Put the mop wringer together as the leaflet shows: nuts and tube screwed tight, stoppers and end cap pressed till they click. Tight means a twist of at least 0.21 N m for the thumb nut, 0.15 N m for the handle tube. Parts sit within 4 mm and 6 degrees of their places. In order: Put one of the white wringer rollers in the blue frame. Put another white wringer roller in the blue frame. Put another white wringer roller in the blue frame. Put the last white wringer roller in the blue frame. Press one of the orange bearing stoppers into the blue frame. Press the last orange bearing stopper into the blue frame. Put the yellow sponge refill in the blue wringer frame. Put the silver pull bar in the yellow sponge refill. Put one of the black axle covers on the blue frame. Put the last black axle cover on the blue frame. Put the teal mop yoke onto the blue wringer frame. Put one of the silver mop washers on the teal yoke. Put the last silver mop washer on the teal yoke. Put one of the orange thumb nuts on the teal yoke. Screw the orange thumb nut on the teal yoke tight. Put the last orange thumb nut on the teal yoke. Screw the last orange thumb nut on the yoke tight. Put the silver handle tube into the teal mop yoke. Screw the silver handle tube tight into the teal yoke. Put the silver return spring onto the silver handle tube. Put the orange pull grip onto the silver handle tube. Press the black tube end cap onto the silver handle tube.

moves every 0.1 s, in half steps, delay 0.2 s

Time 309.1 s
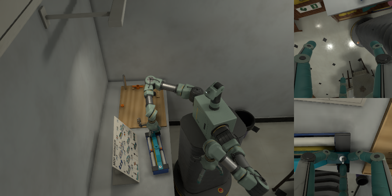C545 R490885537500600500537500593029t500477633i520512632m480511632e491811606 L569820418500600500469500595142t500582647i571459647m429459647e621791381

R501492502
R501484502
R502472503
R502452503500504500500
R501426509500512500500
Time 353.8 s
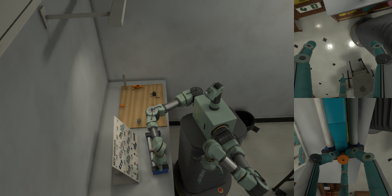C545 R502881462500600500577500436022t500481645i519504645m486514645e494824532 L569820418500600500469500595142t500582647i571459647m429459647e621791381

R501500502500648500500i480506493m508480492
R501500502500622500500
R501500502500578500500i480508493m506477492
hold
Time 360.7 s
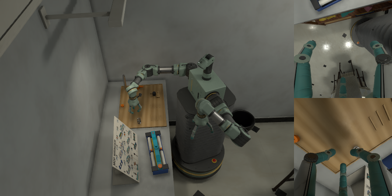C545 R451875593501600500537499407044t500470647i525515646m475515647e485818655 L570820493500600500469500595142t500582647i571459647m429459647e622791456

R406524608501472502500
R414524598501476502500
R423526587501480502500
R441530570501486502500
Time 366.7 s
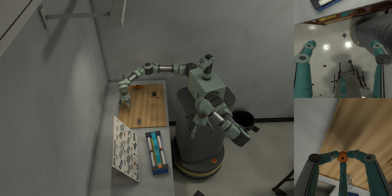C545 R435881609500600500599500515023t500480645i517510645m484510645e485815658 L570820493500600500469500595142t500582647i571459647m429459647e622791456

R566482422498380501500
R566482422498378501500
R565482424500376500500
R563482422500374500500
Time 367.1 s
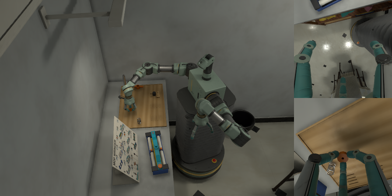C545 R445878596500600500574500568023t500480645i517510645m484510645e485812654 L570820493500600500469500595142t500582647i571459647m429459647e622791456

R565482424500372500500
R566480422499372498500i486495494
R566482422499372498500
R565482424500374500500
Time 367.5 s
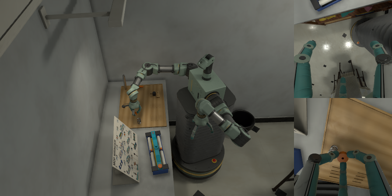C545 R457875581500600500499500600023t500480645i517510645m484510645e485807644 L570820493500600500469500595142t500582647i571459647m429459647e622791456

R565482424498378501500
R565482424498380501500
R565480424498386501500
R565482421500390500500
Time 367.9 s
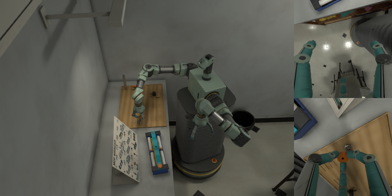C545 R466873569500600500439500579023t500480645i516511645m483510645e486804636 L570820493500600500469500595142t500582647i571459647m429459647e622791456

R563482422500396500500
R563482425500402500500
R559484430499410498500e523494430
R556488436497416499500e522496432
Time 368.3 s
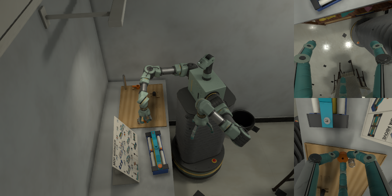C545 R478870554500600500402500519023t500480645i516511645m483510645e490799621 L570820493500600500469500595142t500582647i571459647m429459647e621791456

R551492442498430501500e522500440
R543496450498442501500e521504445
R534504461500464500500
R524512472
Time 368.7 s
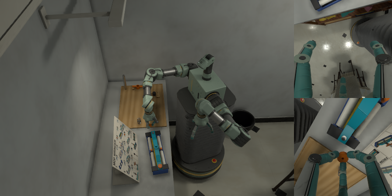C545 R487868542500600499404500472023t500480645i516511645m483510645e493798611 L570820493500600500469500595142t500582647i571459647m429459647e621791456

R514512486
R508506494
R503500501498500501500i487494494m515492492
hold
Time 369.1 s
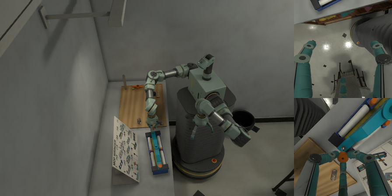C545 R491870537501600500408500461023t500480645i516511645m483510645e495800607 L570820493500600500469500595142t500582647i571459647m429459647e621791456

hold
hold
hold
hold
R502498506
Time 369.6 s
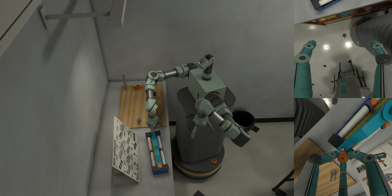C545 R491870537500600499408500461023t500480645i517511645m483510645e495800607 L570820493500600500469500595142t500582647i571459647m429459647e621791456

hold
hold
hold
hold
R501496502
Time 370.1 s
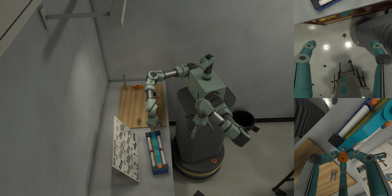C545 R491870537500600499408500461023t500480645i517511645m483510645e494800608 L570820493500600500469500595142t500582647i571459647m429459647e621791456

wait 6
R499516503
R498530504
R498536504503500501500
R498526504
R499516503
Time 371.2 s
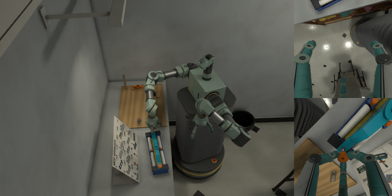C545 R491873537500600499408500461023t500480645i517511645m483511645e494801607 L570820493500600500469500595142t500582647i571459647m429459647e621791456

R502512503
R502510503
R502510503
R502510503
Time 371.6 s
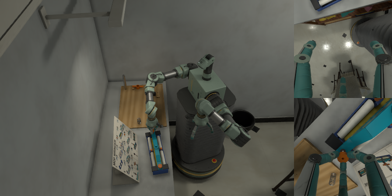C545 R490877537500600500408500461023t500480645i516511645m483511645e494804607 L570820493500600500469500595142t500582647i571459647m429459647e621791456

Rt499509497i486493494m515493493
hold
hold
R501508502
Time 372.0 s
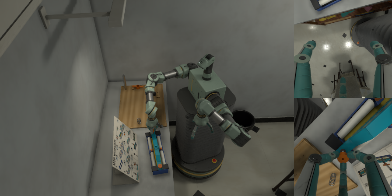C545 R490877538500600500408500461023t500481645i516511645m483511645e494804607 L570820493500600500469500595142t500582647i571459647m429459647e621791456

R499506503
Ri487494494m516492492
R501506502
hold
R503506501
R504506502
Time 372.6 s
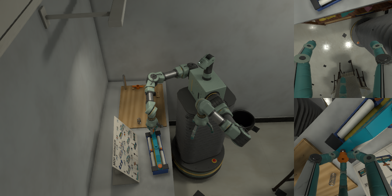C545 R490877537500600500408500461023t500481645i516511645m483511645e494804606 L570820493500600500469500595142t500582647i571459647m429459647e621791456

hold
R505506504
R503506505
hold
R501506504
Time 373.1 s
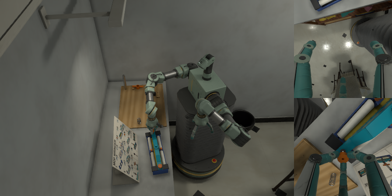C545 R490877537500600500408500461023t500481645i516511645m483511645e494804606 L570820493500600500469500595142t500582647i571459647m429459647e621791456

hold
R499506503
hold
R502506503
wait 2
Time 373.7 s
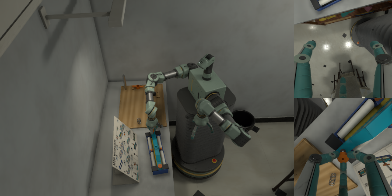C545 R490877538500600500408500461023t500481645i516511645m483511645e494804607 L570820493500600500469500595142t500582647i571459647m429459647e621791456

R499506503
hold
hold
R498506501t499508496i486495494m516491491
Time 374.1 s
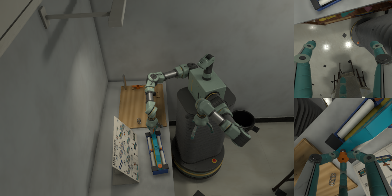C545 R490877538500600500408500461023t500481645i516511645m483511645e494804606 L570820493500600500469500595142t500582647i571459647m429459647e621791456

R500506500
hold
R503506501
R504506499t499509497i487495494m515492492
R506506501
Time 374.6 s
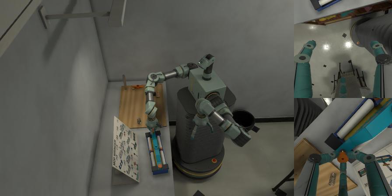C545 R490877537500600500408500461023t500480645i516510645m483511645e495804606 L570820493500600500469500595142t500582647i571459647m429459647e621791456

hold
R505506504
R505506504
R506506506
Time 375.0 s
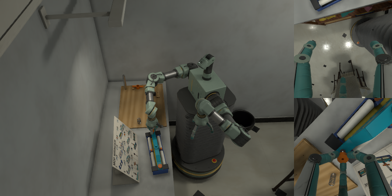C545 R490877537500600500408500461023t500481645i516511644m483511645e495804606 L570820493500600500469500595142t500582647i571459647m429459647e621791456

R504506507
hold
R502506506
R499506506
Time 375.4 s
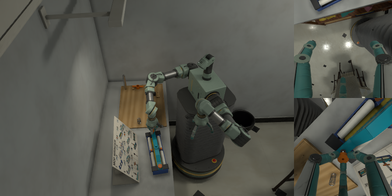C545 R490877538500600500408500461023t500481645i516511644m483511645e494804607 L570820493500600500469500595142t500582647i571459647m429459647e621791456

hold
R498506504t499508497m517492492
R499506503500500500500
Rt499508497i488494495m518491491
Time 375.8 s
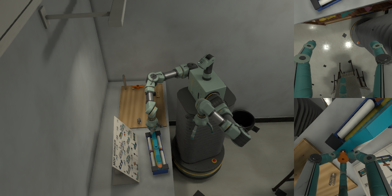C545 R490877538500600500408500461023t500481645i516511644m483511645e494804607 L570820493500600500469500595142t500582647i571459647m429459647e621791456

R501506502
Rt499508497m517492491
hold
R502506503
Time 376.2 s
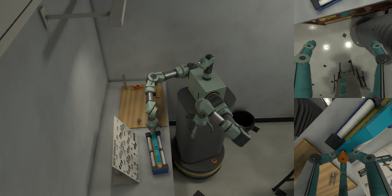C545 R490877537500600500408500461023t500481645i516511645m483511645e494804607 L570820493500600500469500595142t500582647i571459647m429459647e621790456

hold
hold
R499506503
R498506504
hold
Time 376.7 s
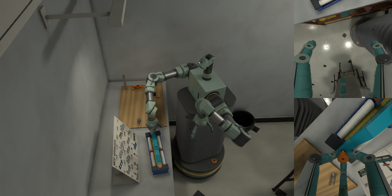C545 R490877538500600500408500461023t500481645i516511645m484511645e494804607 L570820493500600500469500595142t500582647i571459647m429459647e621791456

R498506501
hold
R500506500
R502506499
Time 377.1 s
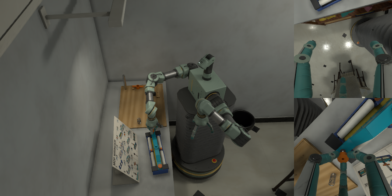C545 R490877537500600500408500461023t500481645i517510645m484511645e494804606 L570820493500600500469500595142t500582647i571459647m429459647e621791456

hold
R504506499
Rt499508497i487496495m515492492
R506506501
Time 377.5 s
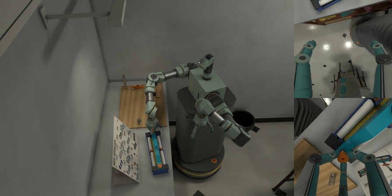C545 R490877537500600500408500461023t500481645i517510645m484511645e495804606 L570820493500600500469500595142t500582647i571459647m429459647e621791456

R506506501
R507506503
R508506504
hold
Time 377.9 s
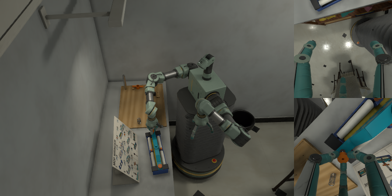C545 R490877537500600500408500461023t500481645i516511645m483511645e495804606 L570820493500600500469500595142t500582647i571459647m429459647e621791456

R506506506
R504506507
hold
R503506508
